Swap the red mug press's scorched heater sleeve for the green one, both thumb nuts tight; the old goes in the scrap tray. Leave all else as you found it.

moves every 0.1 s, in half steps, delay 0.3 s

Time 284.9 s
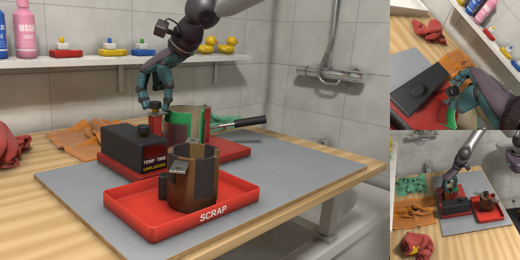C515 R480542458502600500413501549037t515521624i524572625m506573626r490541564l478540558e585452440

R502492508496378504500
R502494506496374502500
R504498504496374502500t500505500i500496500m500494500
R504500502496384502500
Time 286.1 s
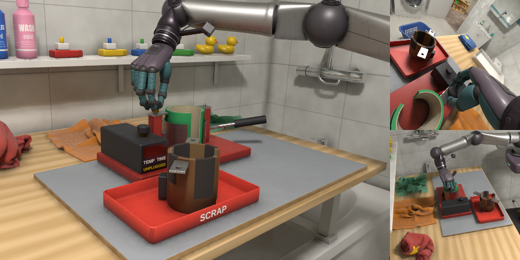C515 R479542458500600500451500413025t515526625i524566625m506565626r490540566l479539560e576494462

R506498496498626502500m499492497r500500497l501501497
R504500496498622502500t503515496
R504500496500620502500t504515496r500500497l500500498e481362380
R504500496500618502500t505515496r500500497l500500498
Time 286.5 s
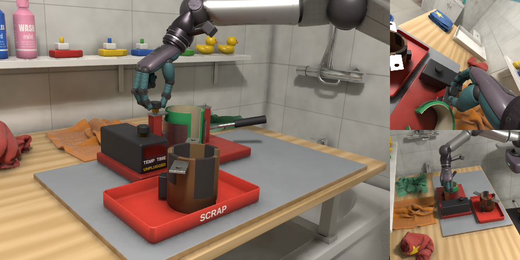C515 R480542459501600501407502462022t514528624i523565625m506564625r490540562l479539556e592475468

R504498498500618502500
R504498498500620502500
R502498498502626502500i499493498r499501498l500501499
R502498498504632502500e421512384
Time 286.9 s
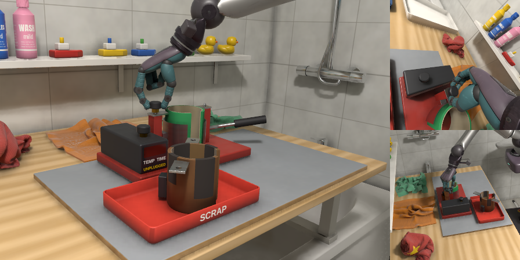C515 R480542458501600500402501521022t513528624i523565625m505564625r491540559l479540554e590458454

R500496498504634500500
R500496498504636500500i499492498r500501499l500501499
R500498498502636500500
R500498498502628500500
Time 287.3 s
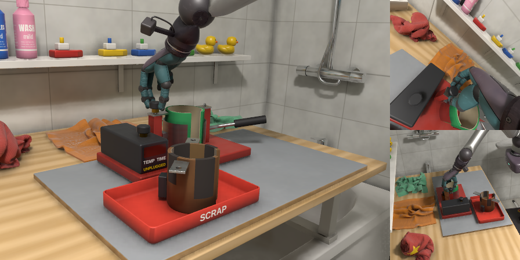C515 R480542458501600499438502579022t514529624i523566625m505564625r490541557l479541552e579452431

R500498498502614500500i499494498m500494498r500502499
R502498496502586500500t503509498i500497499m500496499r500501500
R502498496502552500500t501501500i500499500m500499500r500499500
R502496498502510500500t501498500i500502500m500502500
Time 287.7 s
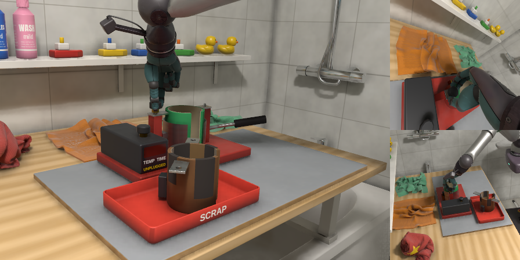C515 R480542458500600499510501600022t514527624i523565625m505563624r490541556l478542551e565465421

R502496498500470500500t501496500i500504500m500504500r500499500
R502496498500432500500t501495500i500506500m500507500r500500502l500499501e546414509
R504496498500402500500t501496500m501507500r500498503l500499504
R506496498500382500500r500499506l500499503
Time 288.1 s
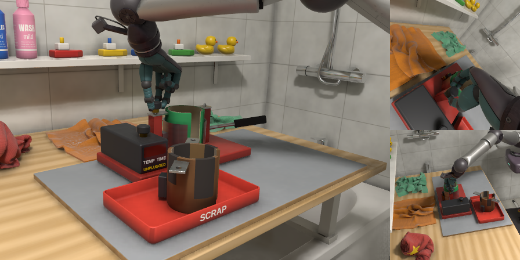C515 R480542458500600500544500590024t513526624i523566625m505565625r490541556l478542551e557478419

R506496496500370502500t501499500m501502500r500500504l501499505
R506498496500366502500r500500503l500500503e587420560
R504498496500366502500r500500502l500500503
R504498498500368502500r500500502l500500502
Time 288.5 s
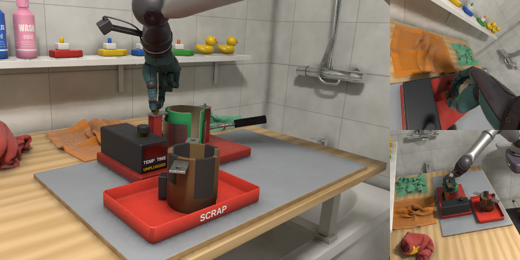C515 R479542459501600500499500600035t514522624i523571625m506572625r490539560l478540554e566462421

R504496498500374502500r500500502
R502496500500378502500r500500502e570540646
R502494502500382502500r500500502l501499501
R500492504498384504500
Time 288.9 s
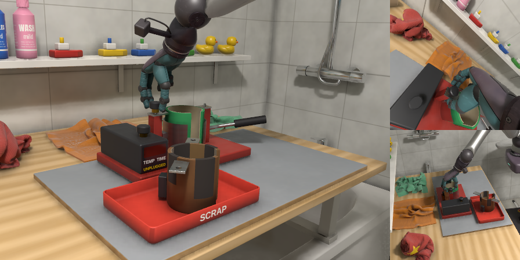C515 R480543458502600500424501565036t515521624i523572625m507573625r490540564l478540558e583451437

R500490508498382504500
R500490508496380504500
R502492508496376502500
R504496506496372502500m500499500
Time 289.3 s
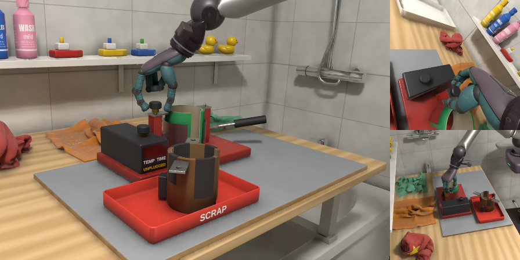C515 R480543457502600501401502511036t515521624i523572625m507573625r490540566l479539559e590460456

R504500504496378502500t500504500i500497500m500495500
R504502502498390502500
R506502500498420500500t500504500i500497500m500495500
R506500498t500503500i500497500m500495500
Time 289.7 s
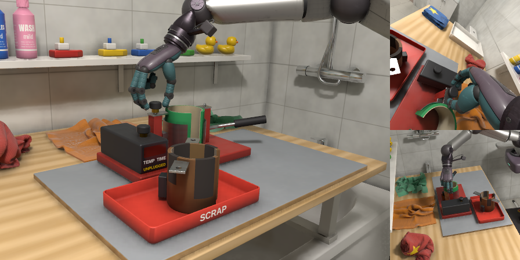C515 R479541458501600501422501438036t515521624i523571625m507572625r490540566l479539559e584487468

R506498500500500498500t500503500i500497500m500495500
R506498500500540500500t500499500i500497500e545482541
R504498500500576500500i500497500m500501500
R506498500500604500500t501503499i500501500m500498499
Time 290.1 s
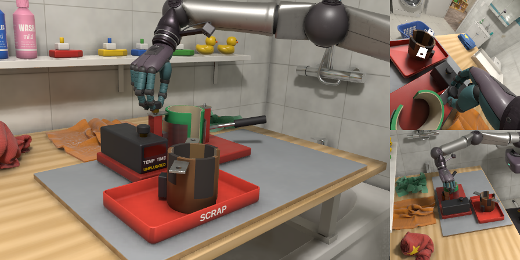C515 R479542458500600500454500411027t515525624i523568625m507567625r490540566l479539559e574494461

R504498500500620500500t501511498i499497499m499495498r500501498l500500498
R506498498500626502500t502517496i499494498m499491497r500500497e566378490
R504500496500624502500t502516496i499493498l501500497
R504500496500620504500i499493498m500491497r500500497
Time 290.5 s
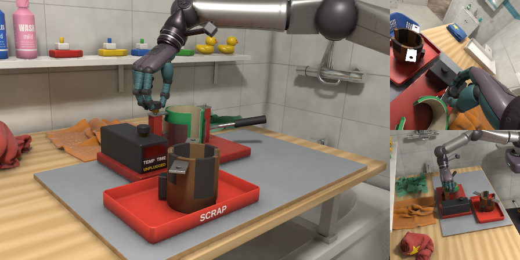C515 R479542458501600501428501431026t515525624i524566625m507566625r490540566l479539559e584488468

R504500496500618504500r500500497l501501497
R504500498500618502500
R504500498500618502500t504515496r500500497l500500498
R504498500500622502500l500500498e432460354
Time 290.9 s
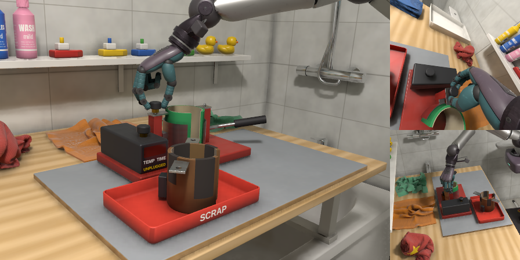C515 R480542458502600500400502502022t513528624i523565624m506565625r491540562l480539556e591461457

R504498500502628502500r500500497l500500498
R502498500504634502500
R502498498504636500500e412554416
R500498498504636500500r499501499l500501499
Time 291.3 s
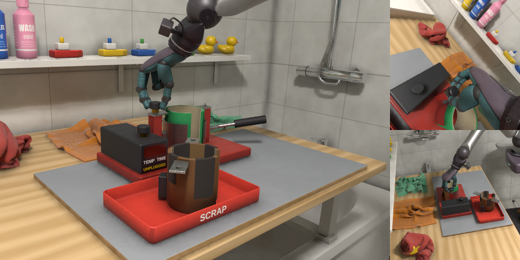C515 R480542458501600499418502557022t513528623i523565624m506565625r491540559l479540554e584452438

R500498498502634500500
R502498498502622500500
R502498496502606498500r500502499l500501499
R502498496502572498500
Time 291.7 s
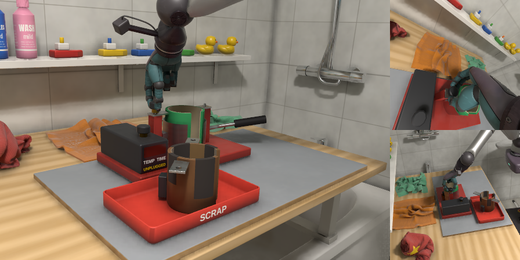C515 R480542458500600499480501598022t514528624i523565624m506564625r491540558l479540552e571458423

R502498496500540500500
R504498496500516500500
Rt505516496r499501499
hold
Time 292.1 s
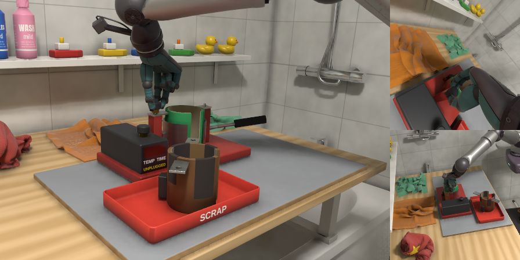C515 R479542458500600500543500590022t513528624i523565624m506564625r490542556l478542551e557479418

Rt504511497i500496499m500493497
Rt502506499i500498500m500496499
Rt500501500i500499500m500499500
R502498500500488500500t499498500i499501500m500501500
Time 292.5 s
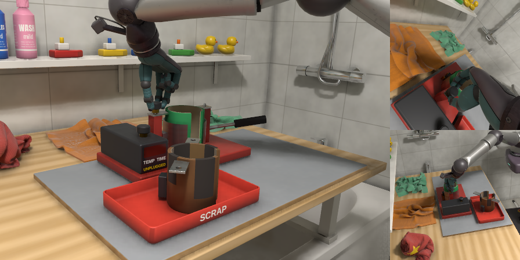C515 R480542458500600500547500588022t514528624i523565625m506565625r490543556l478542551e556480418

R502500500500464500500t500496500i499503500m500503500
R502498500500432500500t500495500i500504500m500504500e548408511
R504498500500402500500
R506496500500382502500t500498500i500501500m500503500r500499501
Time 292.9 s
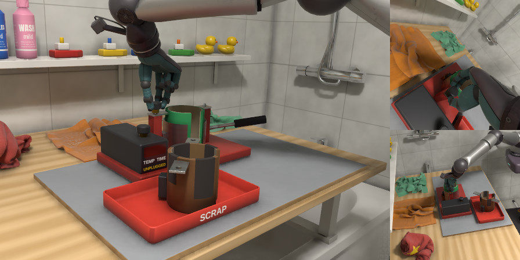C515 R479542458500600500541500591027t514526624i523567625m506567626r489543556l478542551e557477418

R506498496500372502500i500501500m500503499r501497503l500499501
R506498496500368502500t501499500i500501500r501498506l501498505
R506498496500366500500r500499504e584444578
R506498498500368500500i500501500r500500503l500499503
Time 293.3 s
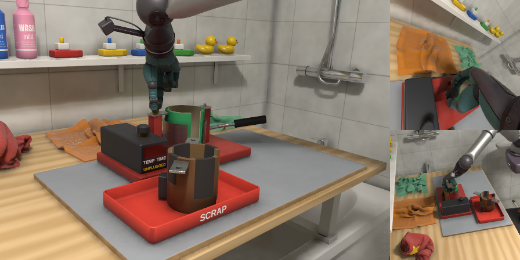C515 R479542459500600500491500600033t514522624i523570625m506570626r490542556l478542551e566463421

R504496498500372502500r500501504l500498503
R502496500498378502500
R502494502498382504500l501499502e564574661
R500494504498384504500r500500502l501500501
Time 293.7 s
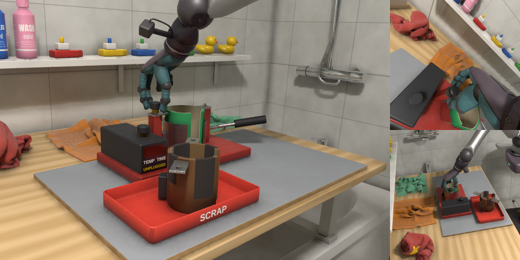C515 R480543458502600500425502566035t515522624i523571625m506572625r490540561l478539555e580451432

R502490506498382504500
R502490508498380504500l500501501
R502492508496376502500r500499501
R502496508496372502500
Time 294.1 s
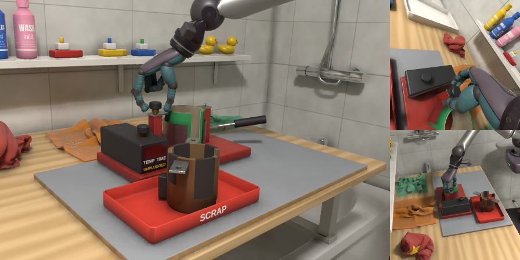C515 R480543457502600501400502505036t515522624i523572625m506572625r490541565l479538558e590460455

R504498504496378502500t500504500i500496500m500496500l500500501
R504500502498390502500l500500501
R506502500498418500500i500496500m500496500
R506500498498452500500t500503500i500496500m500496500
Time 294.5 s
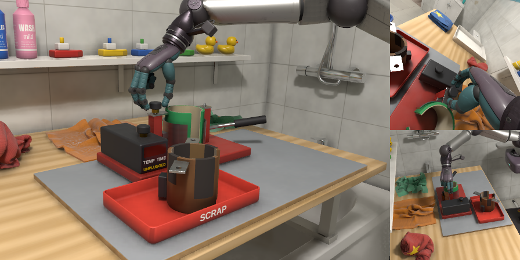C515 R479542458500600501426501432034t515522624i523571625m506572625r490540566l479539559e585487468

R506500498498494500500t500503500i500496500m500496500
R506498500500534500500t500499500i500501500m500501500e541488537
R506498500500572500500t501505499i500499499m500499499r500500499l500500499
R504498500500602500500t502512497i499496498m500496498r500500497l501500497
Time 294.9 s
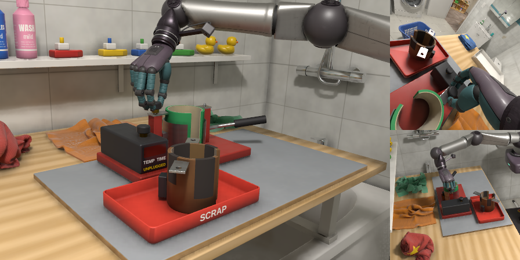C515 R479542458500600500454500411026t515525624i523566625m506566625r490540566l479539560e574494461

R504496498500618500500t502516496i499493498m500493498
R504498496500624502500i499493498r500500497l501501497
R504498496500624502500i499492498m499494498r500500497l501500497
R504500496500620502500t502515496
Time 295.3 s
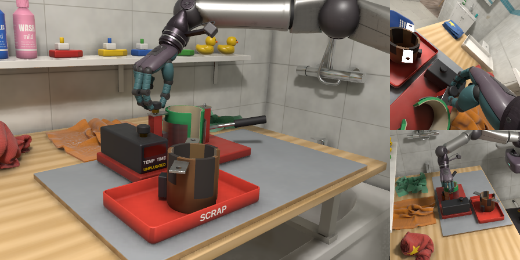C515 R479542459501600501423501437023t515528624i523566625m506566624r490540565l479539558e584489468

R504500496500618502500t503515496m500494498r500500497l500500498e475368371
R504500498500618502500t504515496i499493499r499500497l500500498
R504498498500618502500
R502498498500622502500t505514497m500493498r500501497l500501498
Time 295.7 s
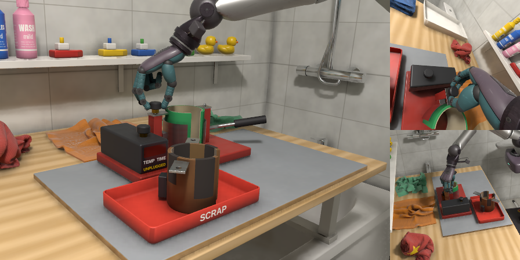C515 R480542458501600500400501501022t513528623i523565624m506565624r491540561l480539555e592467462

R502498498502626502500e427492370
R502498498502632500500
R500498498504634500500
R500498498504636498500t505515496i499492498r499501499l500501499
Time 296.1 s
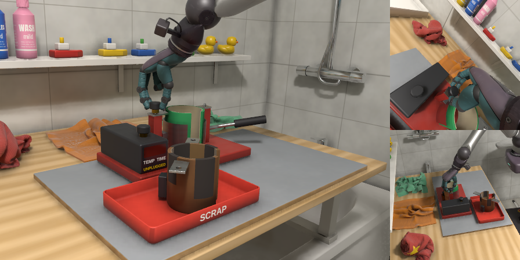C515 R480542458500600498429501570022t513529624i523566625m507565624r490541558l479540552e581451433

R500498498504634498500
R502498496502624498500
R502498496502608498500t505515496i499494498m499495498r500501499l500501500
R502498496500576498500t502507498i500498499m500498499
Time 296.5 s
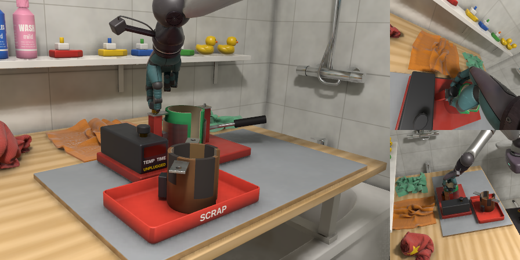C515 R480542458500600499487501599022t514527624i523564625m506564624r490541557l479541551e571457423

Rt500499500i500501500m500501500r500499500l500499500
R502498496500496500500t501497500i500503500m501502500r500499501l500499500
R504498496500458500500t501495500i500505500m500504500e528440507
R504498496500420500500t502495500i500506500m500506500r500500503l501499502
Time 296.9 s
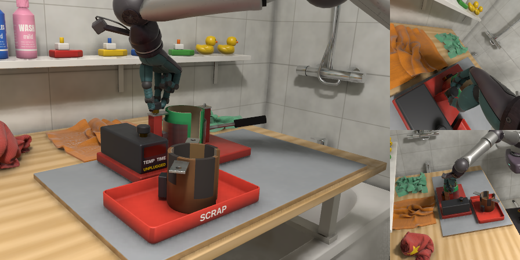C515 R479542458500600500545500590024t512527624i524565625m506565625r490542556l478542551e557479418

R506498498500394500500r500499503l501499505
R506498496500376500500t501499500r500501505
R506498496500370500500r500500505
R506498494500366500500t501500500i500501500l500500502e586430564
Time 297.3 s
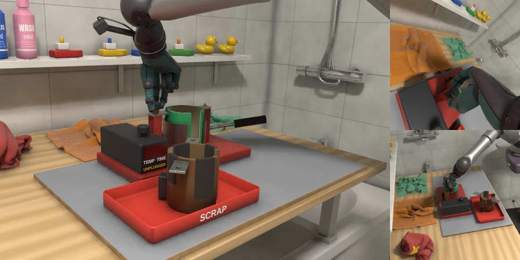C515 R479542459500600500519500598034t514522624i524570625m506570625r490541558l478540552e561471419

R504498496500366500500r500499503l500500502
R504498498500368502500r500500502
R502496498498374502500r500500502l500500502
R502496500498380502500
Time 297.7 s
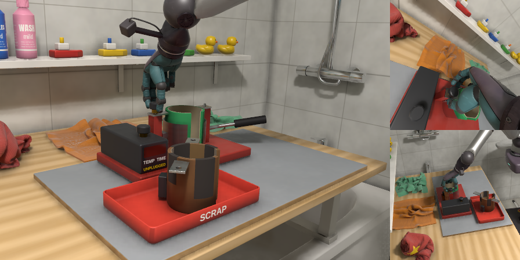C515 R480543458501600500448501586036t515521624i524572625m506572625r490541563l478540556e574454425

R502494502498382502500e560586665
R500492504498382504500l501500501
R502490506498382504500
R502490508498380504500
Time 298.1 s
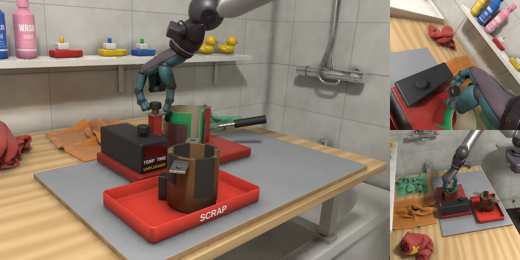C515 R480543457502600500405502531036t515521624i524572625m506572625r490540566l478540559e586454444

R502494508496376504500
R502498506496372502500t500504500i500497500m500496500
R504500502496380502500t500509500i500491500
R504502500498396500500t500504500i500494500
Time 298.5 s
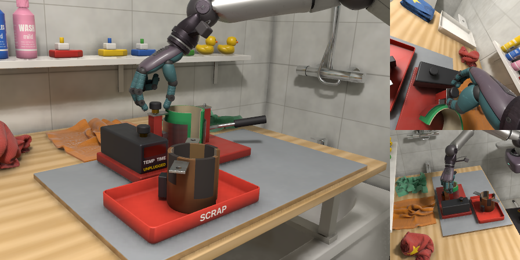C515 R480542458501600502407502464036t515521624i524572625m506572625r490540566l479540559e592473467

R506500498498432500500t500503500i500496500m500496500
R506500498498468500500t500497500i500501500
R506498500500512500500m500496500e514502514
R504498500500550500500t500503500i500499500m500501500
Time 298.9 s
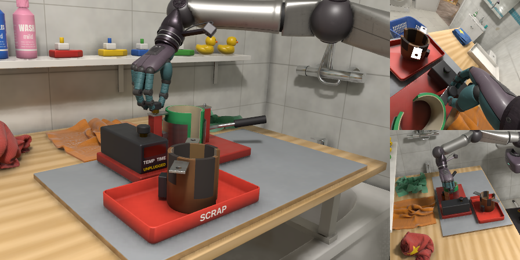C515 R479542459500600501447500415027t515526624i524567625m506568625r490540566l479540559e579491465

R504498500500586500500t501511498i499495499m500498499r500500498l500500498
R504498498500610500500t501517496i499492498m500495498r500500497
R506498496500622500500t501516496i499492498m500494498l500500497
R506498496500624502500t502516496i499490498m500493498r500500497e555370475
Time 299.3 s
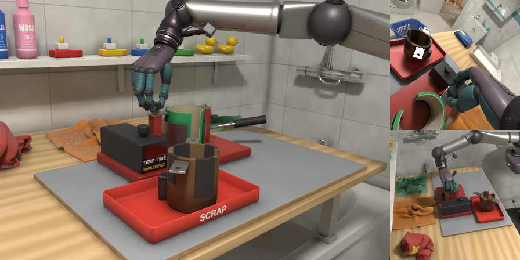C515 R479542458500600500441500419026t515525624i524567625m506566625r490540566l479540559e578493464

R504500496500622502500r500500497l501500498
R504500496500620502500t505516496l501501498
R504500496500618502500r500500497l500501498
R504500496500616502500
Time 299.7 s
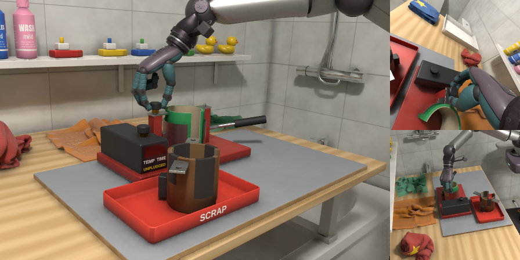C515 R480542458501600501403502474022t513528624i524565625m507565624r490540562l479540556e591476468

R504500498500618502500t507516496m499493498r500501497l500500498e438436345
R502498498502624502500
R502498498502630500500r500501498l500501498
R500498498504634500500e418534402
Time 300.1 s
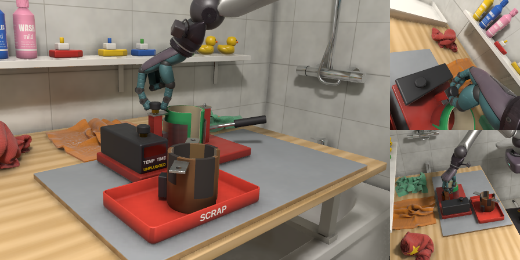C515 R480542458501600499408501540021t512529624i524565625m507565625r490540559l479541554e588455448

R500498498504634500500i498491497m500494498r499501499
R500498496504634500500
R500498496502632498500
R500498496502618498500t506517495m500495498r500501499l500500499
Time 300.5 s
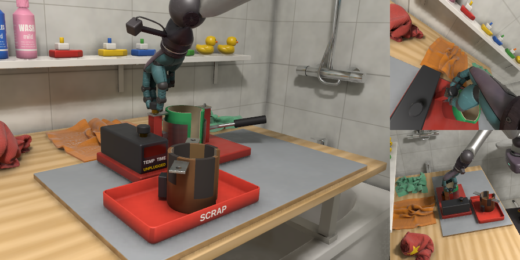C515 R480542458500600499458501591021t514528624i524565625m506564625r490541557l478542552e576453427

R500498496502596498500
R502498496502562500500
R502498496500532500500
hold
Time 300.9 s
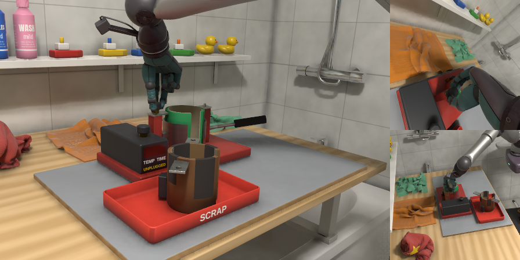C515 R480542458500600500528500596022t513527624i523564625m506564625r490542556l478542551e562468419

hold
hold
hold
Rt503508498i500496499m500497499
